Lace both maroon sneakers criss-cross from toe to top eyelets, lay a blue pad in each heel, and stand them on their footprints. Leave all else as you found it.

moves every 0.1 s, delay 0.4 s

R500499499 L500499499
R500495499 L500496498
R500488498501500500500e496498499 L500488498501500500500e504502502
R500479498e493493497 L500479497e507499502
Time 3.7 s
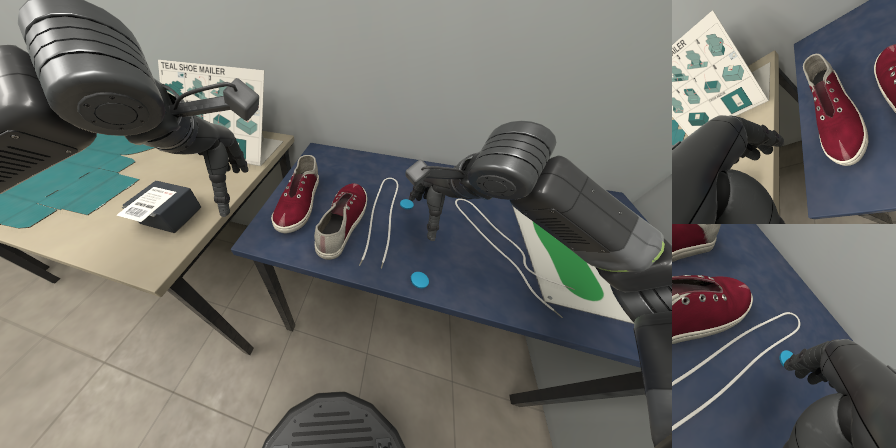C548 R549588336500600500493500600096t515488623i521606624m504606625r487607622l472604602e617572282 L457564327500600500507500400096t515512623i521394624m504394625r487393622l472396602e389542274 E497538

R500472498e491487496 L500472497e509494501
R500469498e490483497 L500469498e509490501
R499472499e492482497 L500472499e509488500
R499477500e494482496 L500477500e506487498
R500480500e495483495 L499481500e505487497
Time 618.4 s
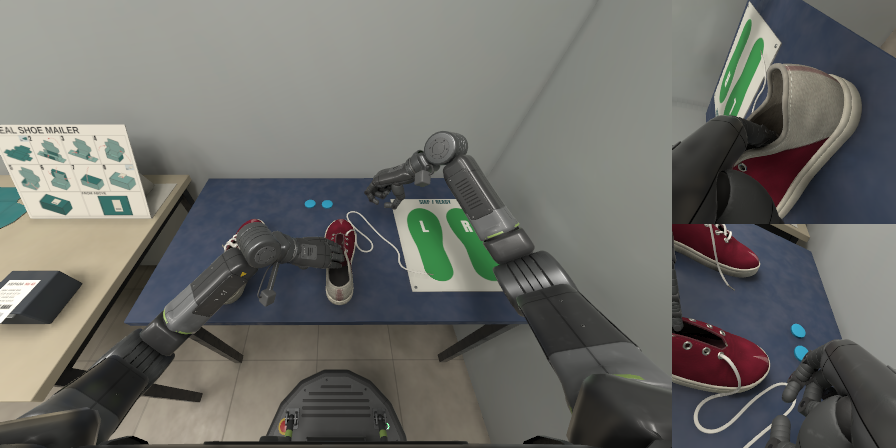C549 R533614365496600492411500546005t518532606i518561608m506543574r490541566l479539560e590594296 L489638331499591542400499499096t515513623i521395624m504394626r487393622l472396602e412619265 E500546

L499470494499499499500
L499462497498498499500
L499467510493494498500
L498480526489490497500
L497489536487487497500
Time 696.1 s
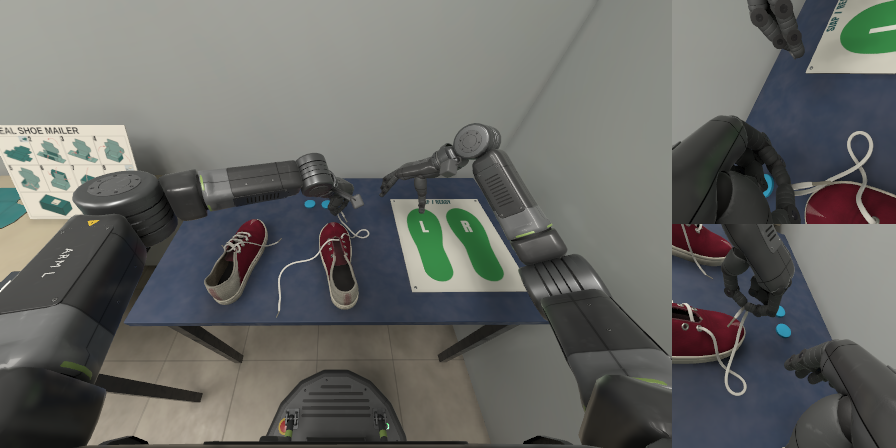C549 R544610365493599490418500557096t515488623i521606624m504607625r487607621l472604602e598592293 L500622367492599506444501417000t518461607i520449608m506456568r490458560l479459554e424563307 E500546

R476504495501496500500 Lt500497498i501504497e498501499
R487501497 L501501498
Li500503498
Lm500500501r500500501
hold
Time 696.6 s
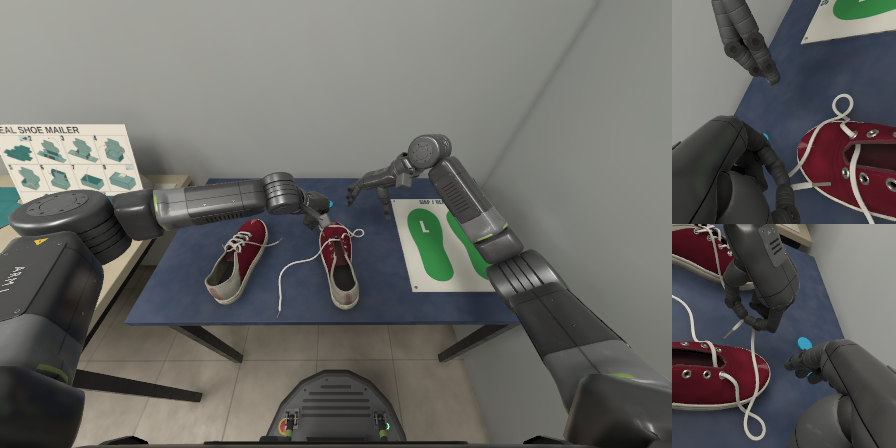C549 R522614361496600491412500547096t515488623i521606624m504607625r487607621l472604602e588595297 L487627357492599506444501417000t518461607i519449608m507456567r490458560l479459554e407566300 E500546

hold
hold
hold
R501500499
L501499499
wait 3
L504501498
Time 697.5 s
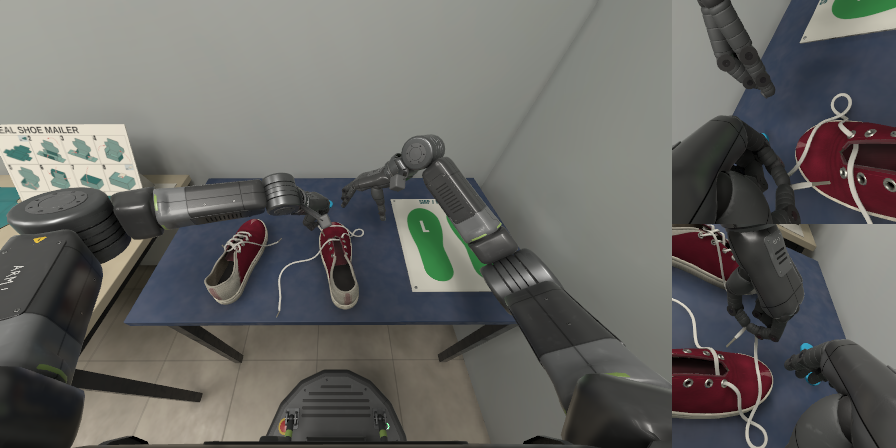C549 R520614360496600492411500546096t515488623i521606624m504607625r487607621l472604602e585595297 L487627357492599506444500417000t518461607i519449608m507456568r490458561l479459554e407565300 E500546

L508503496
hold
L503500498
hold
hold
hold
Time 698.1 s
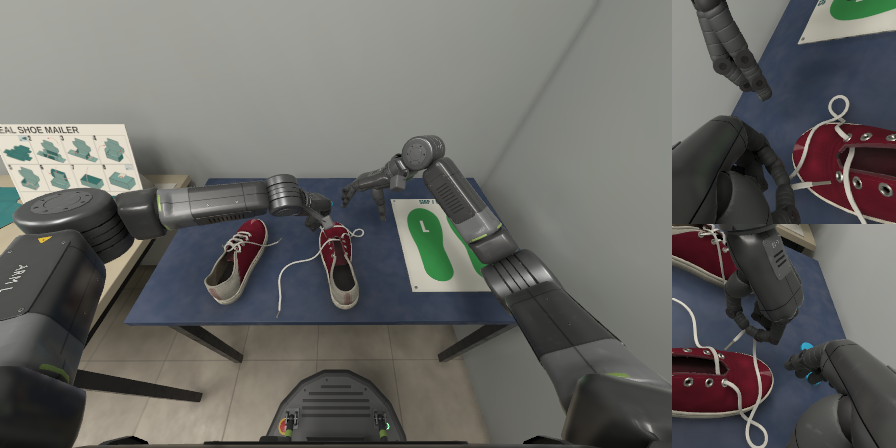C549 R520614360496600492411500546096t515488623i521606624m504607625r487607621l472604602e586596297 L489628357492599506444500417000t518461607i519449608m507456568r490458561l479459554e408565300 E500546

L502500499
L503501498
L504502497
L503502497
L502502497
hold
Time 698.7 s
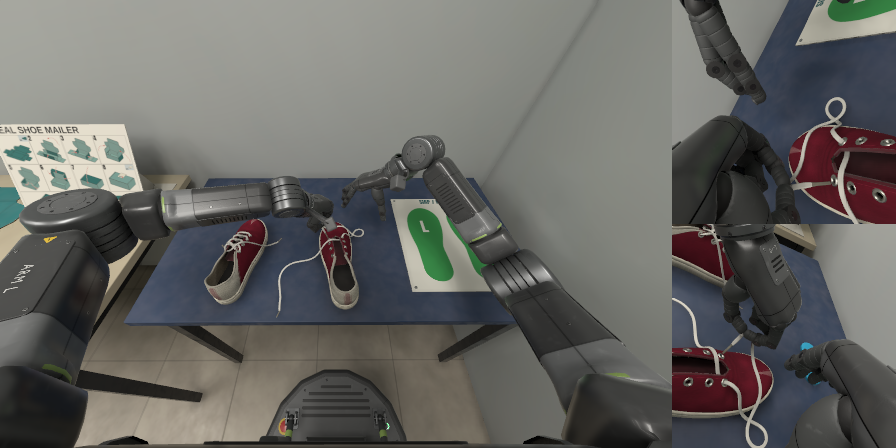C549 R520614360496600492411500546096t515488623i521606624m504607625r487607621l472604602e586596297 L490628356492599506444500417000t518461607i519449608m507456568r490458561l479459554e409566301 E500546

hold
hold
R500500492503496499500 L498500499497497498500
R500502484506493499500 L497501499494493495500
R501504475510489498500 L496503500492492491500
R501504470512486498500 L496504500490493489500
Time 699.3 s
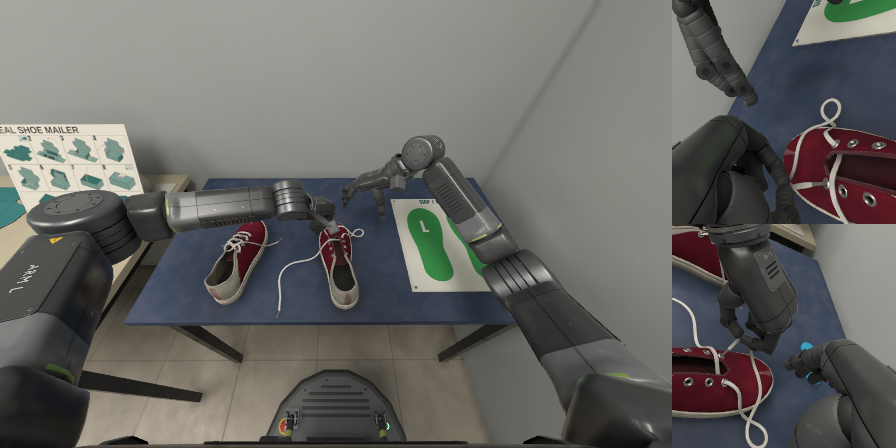C549 R520614360496600492411500546096t515488623i521606624m504607625r487607621l472604602e586596297 L491630355492599506444500417000t518461607i519449608m507456568r490458561l479459554e410567301 E500546

R500505466513484498500 L497504500491495489500
R500505466512484498500 L498503500493498492500
R501506465512484498500 L499501500496499495500
R501506466513484498500 L500499500
R501506466513484498500
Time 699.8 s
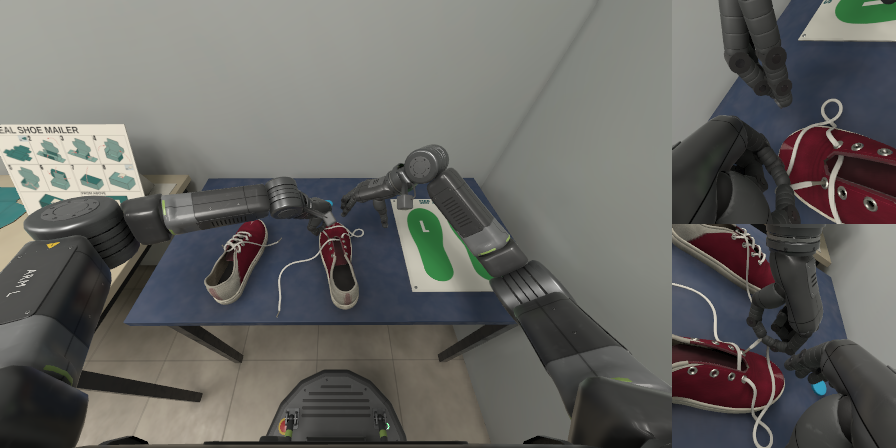C549 R521616352498600504406497533096t515488623i521606624m504607625r487607621l472604602e591599292 L490631355502600495452497412000t518461607i519449608m507456568r490458561l479459554e408569299 E500546

R501506466513484498500
R501507467512484498500
R500510470512485498500
R499521483509488498500
R498531498505493499500
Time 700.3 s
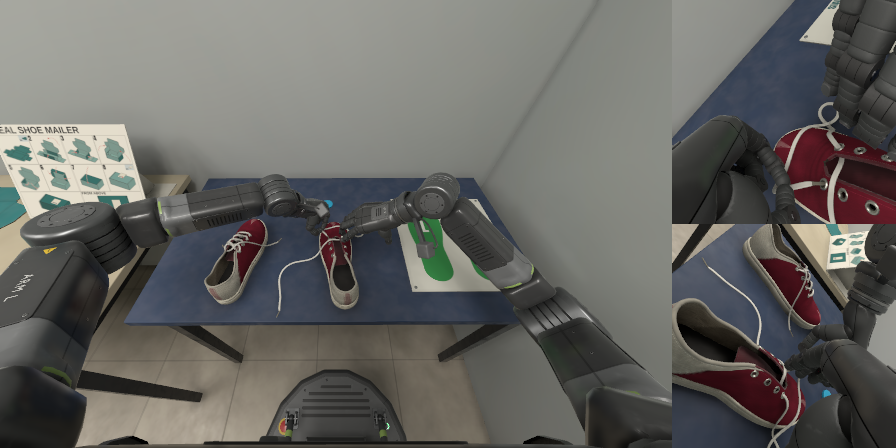C549 R521619337497597526400496505096t515488623i521606624m504607625r487607621l472604602e601604281 L490632355511599489454495412000t518461607i519449608m507456568r490458561l479459554e406571298 E500546

R498533508502497499500
R498527510
R498521510
R498518508
R499511504 L501501497498500498500
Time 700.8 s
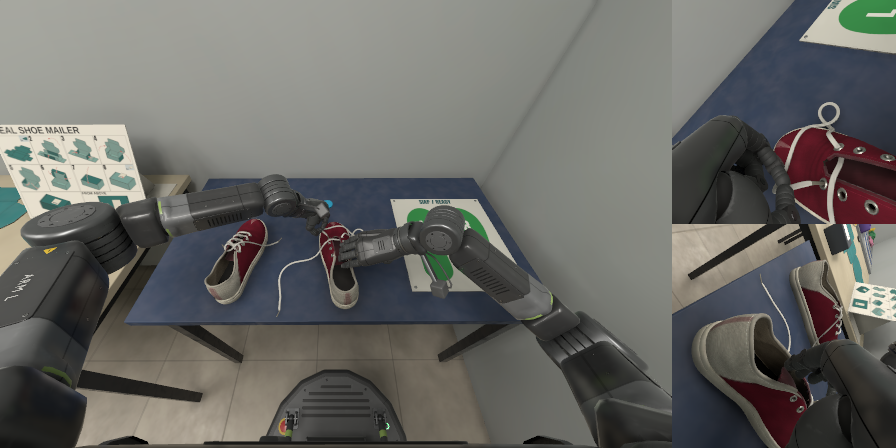C549 R521627327493591541402500482096t515488623i521606624m504607625r487607621l472604602e607607272 L490632356511599489454495412000t518461607i519449608m507456568r490458561l479459554e406571299 E500546

R500504501 L502503496497499496500
L503505496495498495500
Rm501500500 L503504497494497495500
R500500500500500500500 L504503496497499497500
L505502495501501501500
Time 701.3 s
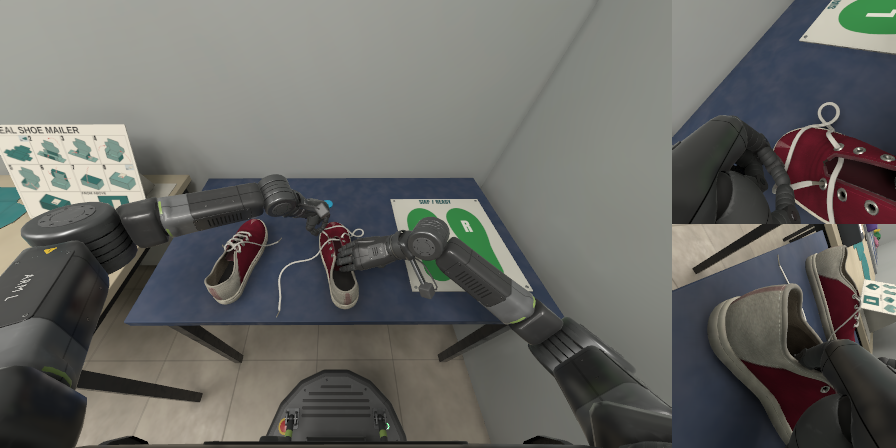C549 R520638331492591542402500481096t515488623i521606624m504607625r487607621l472604602e604610271 L490632355511599488453495412000t518461607i519449608m507456568r490458561l479459554e407571299 E500546

L507502494504503507500e508494506
Ri500499501m500500501 L507501494504503512500
R501500500 L506500495503502514500
L505499497502501512500
hold
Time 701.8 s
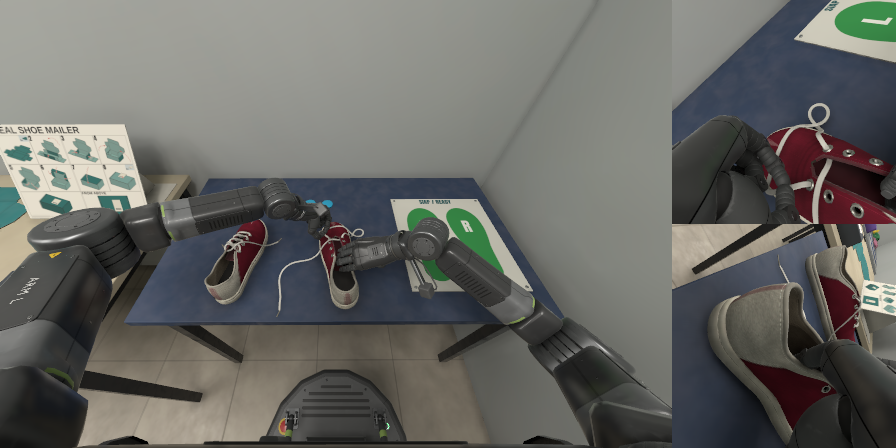C549 R520638331492591542402500481096t515488623i521606624m504606625r487607621l472604602e604610271 L492635353517597483455492411000t518461607i519449608m507456568r490458561l479459554e407573298 E500546

L501499499501500503500
Ri501500500
Rm499500499 L500499498
Ri501501500
Ri501502499
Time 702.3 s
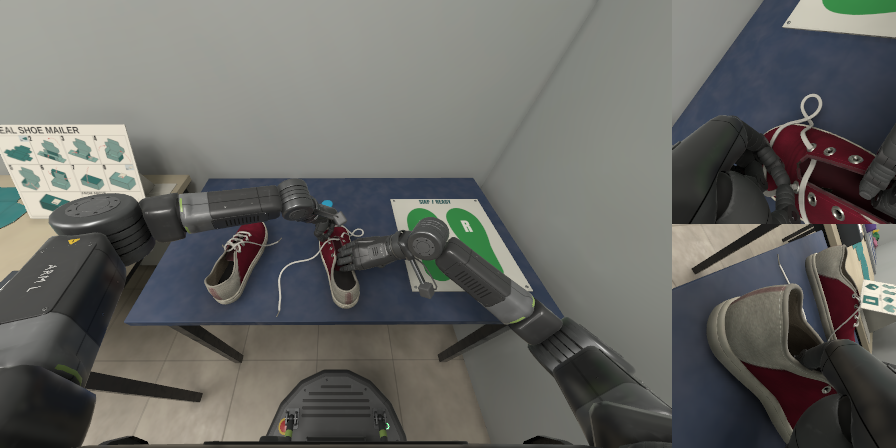C549 R520639332492591542402500481096t515488623i521605624m504606626r487607621l472604602e604610271 L494635352499599487454488412000t518461607i519449608m507456568r490458561l479459554e413569303 E500546

Lt500498499i501501499m500500501r500501501l500501501
Ri500501500 Lt500503499i500495499m500501503r500500502l500500502
Ri499501500 Lt500506500i499491500m500501505r500500502l500500503
Lt500507502i499491500m500500505r500500502l500500503
Lt500505500i499494500r500500502
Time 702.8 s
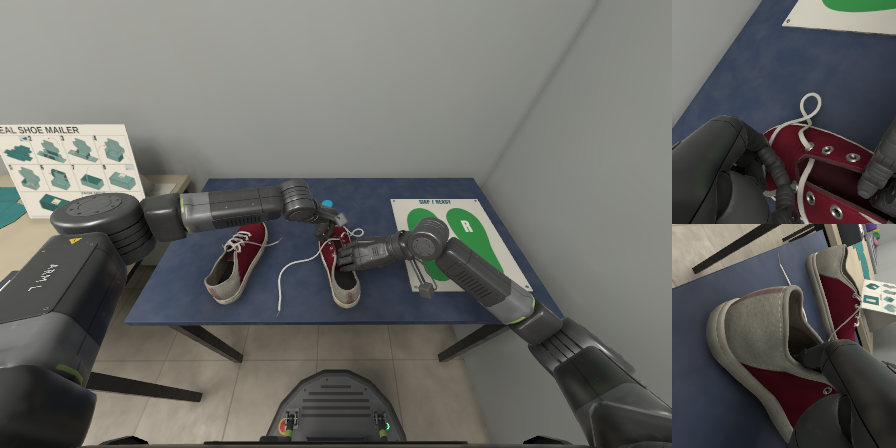C549 R520639332492591542402500481096t515488623i522605625m504606625r487607621l472604602e604610271 L494635352498599487454488412000t518461607i519449608m507456568r490458561l479459554e414569303 E500546

Rm501500500 Lr500500502
Lr500500502l500501501
L499498500
L498491501r500501501
Rm500500501 L495482504500501499500r500501501l501500501
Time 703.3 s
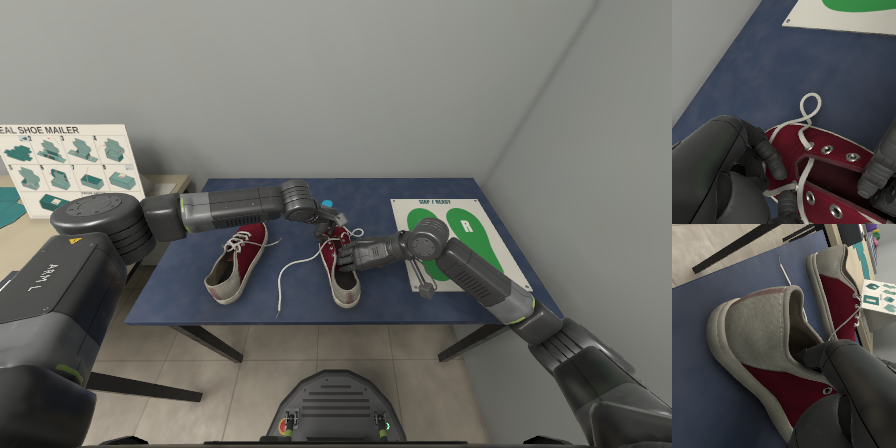C549 R520639332492591542402500481096t515488623i521606624m503606625r487607621l472604602e604610271 L494635352498599487454488412004t518467607i518439608m507456574r490459563l478460558e414569303 E500546

L488476506500506498500
L481476507501513497500
L476478507502517497500
L475480507502519496500
L475481507502520495500
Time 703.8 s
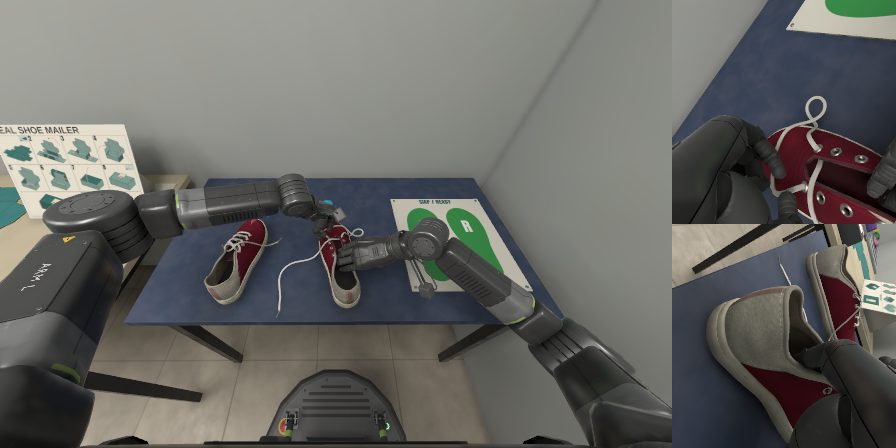C549 R520639332492591542402500481096t515488623i521606624m504606625r487607621l472604602e604610271 L493631353498599487453488413006t518468606i518438608m507456574r490460566l479461559e413568302 E500546

L475481508502520495500
Rm500500499 L475482507502520496500
L476483506501519497500
L481487505501515497500
R500499499 L488490503501511497500
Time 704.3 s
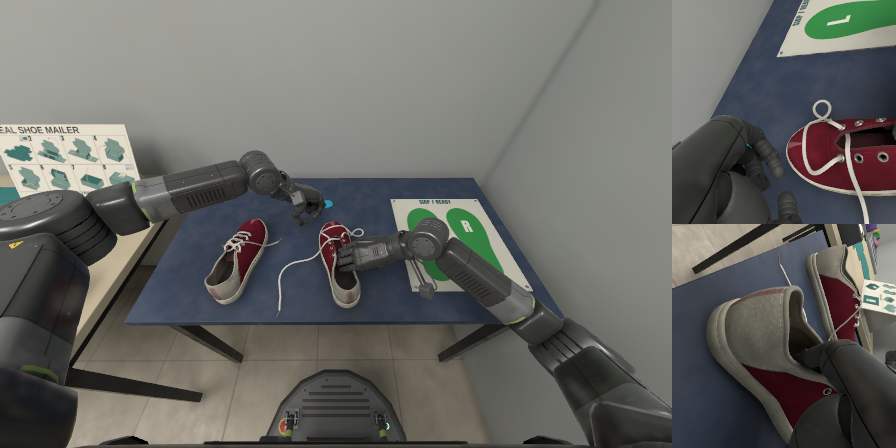C549 R520639332492591542402500481096t515488623i521606624m504606626r487607621l472604602e604610271 L482621357501600490428494430006t518468606i518438608m507456574r490460566l479461560e403564298 E500546

L494494501
hold
hold
R500498499
R501494497
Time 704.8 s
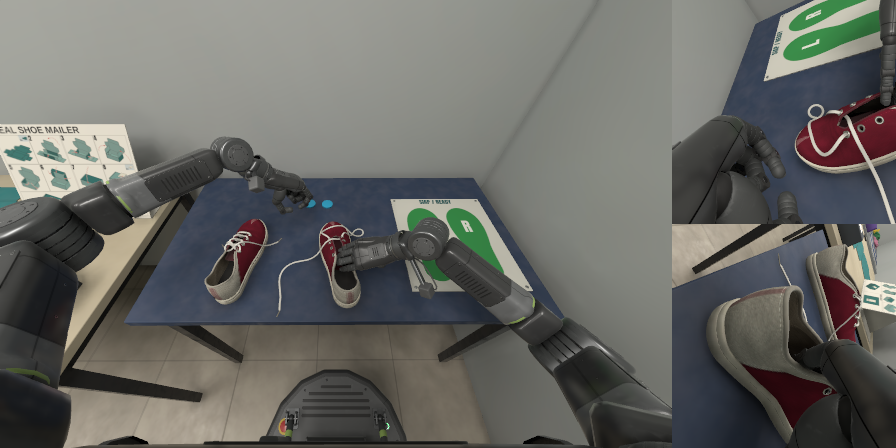C549 R520639332492591542402500481096t515488623i521606624m504606625r487607621l472604602e605610271 L472615360505600492413500451006t518468606i518438608m507456574r490460566l479461560e399565294 E500546

R501490495m500500501
R501488494 L500499499
R501486493
R501484493
R501481493
R501471494499501500500
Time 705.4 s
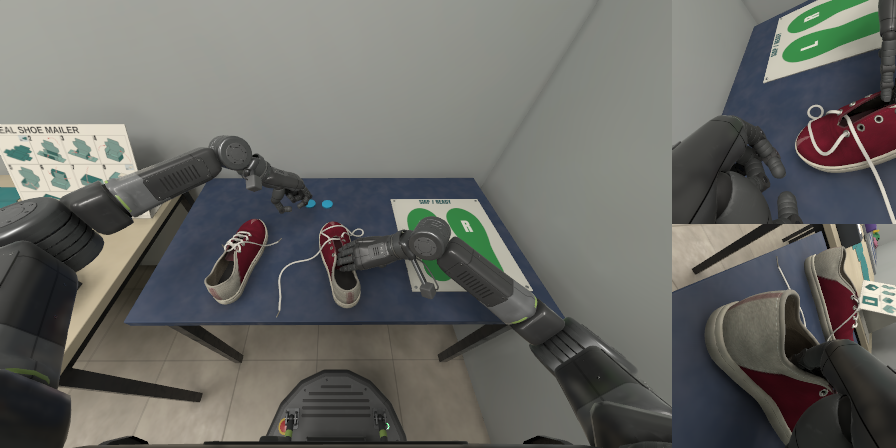C549 R520637331492590542402500481096t515488623i521606624m504606625r487607621l472604602e605610271 L472614360505600492413500451006t518468606i518438608m507456574r490460566l479461560e398565294 E500546

R502462496497504501500
R501467507494508501500
R500480518490512501500
R499489526488514502500
R499493529488515502500
